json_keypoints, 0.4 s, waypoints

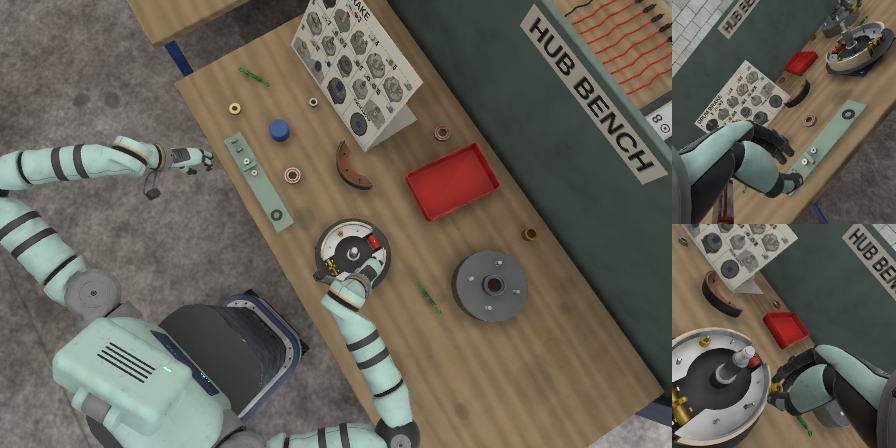R 546 -146 150, 0 0 -100, 100 -6 0, 8, tips 13 29 104, 21 51 105, 5 50 105. L 438 331 193, 0 0 -100, -94 34 0, 21, tips 13 -23 104, 21 -56 105, 5 -57 105. Base. Camera 429 -155 1235, 13 13 -98, 69 -72 0
{"right": {"points": [545.5, -146.5, 270.2, 531.6, -145.1, 150.2, 559.9, -146.7, 150.2], "thumb": [13.3, 29.3, 104.2], "index": [20.5, 50.6, 105.4], "middle": [4.6, 49.8, 104.8]}, "left": {"points": [437.9, 330.9, 312.5, 418.7, 338.0, 192.5, 457.6, 323.8, 192.5], "thumb": [12.5, -22.5, 104.4], "index": [20.6, -56.4, 105.1], "middle": [5.0, -56.6, 104.9]}, "base": [0.0, 0.0, 0.000]}

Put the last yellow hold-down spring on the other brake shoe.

{"right": {"points": [545.4, -151.2, 226.1, 535.7, -150.4, 106.1, 555.6, -151.6, 106.2], "thumb": [13.8, 39.5, 101.1], "index": [19.4, 45.2, 103.6], "middle": [4.9, 45.6, 102.9]}, "left": {"points": [437.9, 332.0, 312.4, 418.6, 338.9, 192.3, 457.7, 324.6, 192.4], "thumb": [12.4, -22.4, 104.4], "index": [20.5, -56.1, 105.3], "middle": [4.9, -55.9, 104.9]}, "base": [-0.1, -0.6, 0.001]}
